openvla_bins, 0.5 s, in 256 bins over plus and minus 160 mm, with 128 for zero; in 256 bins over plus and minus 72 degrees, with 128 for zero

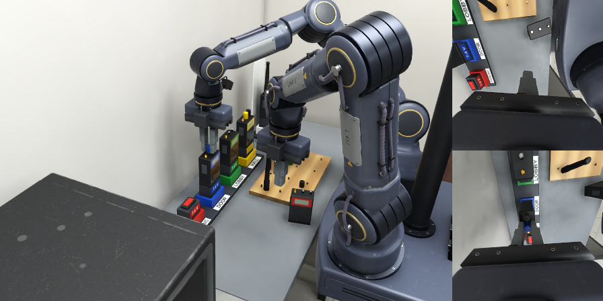R -44 -9 1139, -1 86 52, 89 23 -38, 14. L 126 69 1032, -1 85 52, 81 31 -50, 0. Base. Camera 763, 1 -86 -52

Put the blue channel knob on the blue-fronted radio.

129 132 130 129 128 128 66 128 128 128 128 128 128 0 128 128 128
